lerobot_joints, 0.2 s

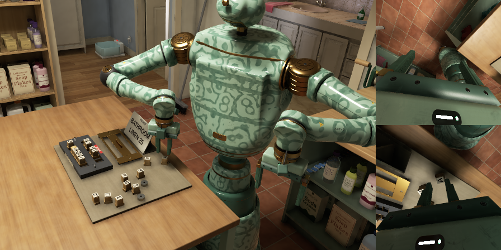R joints 68 46 -90 136 98 -110 -76, 296 -159 73, 0 0 -100, -36 93 0, 32. L joints 77 70 -70 122 123 -116 89, 396 322 182, 0 0 -100, 0 -100 0, 110. Torso joints 347. Base. Camera 1166 506 799, -73 -47 -49, -56 83 4
{"right_j1.pos": 68.3, "right_j2.pos": 46.2, "right_j3.pos": -89.6, "right_j4.pos": 136.0, "right_j5.pos": 97.7, "right_j6.pos": -109.8, "right_j7.pos": -75.9, "right_grip.pos": 29, "left_j1.pos": 76.9, "left_j2.pos": 69.7, "left_j3.pos": -70.5, "left_j4.pos": 121.5, "left_j5.pos": 123.5, "left_j6.pos": -115.9, "left_j7.pos": 89.1, "left_grip.pos": 100, "t1.pos": 347.0, "forward.pos": 0.0, "left.pos": 0.0, "turn_left.pos": 0.0}

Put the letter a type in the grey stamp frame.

{"right_j1.pos": 67.4, "right_j2.pos": 44.9, "right_j3.pos": -90.2, "right_j4.pos": 135.4, "right_j5.pos": 96.6, "right_j6.pos": -110.0, "right_j7.pos": -77.1, "right_grip.pos": 29, "left_j1.pos": 76.8, "left_j2.pos": 69.7, "left_j3.pos": -70.4, "left_j4.pos": 121.5, "left_j5.pos": 123.5, "left_j6.pos": -115.8, "left_j7.pos": 89.0, "left_grip.pos": 100, "t1.pos": 347.0, "forward.pos": 0.0, "left.pos": -0.1, "turn_left.pos": 0.0}
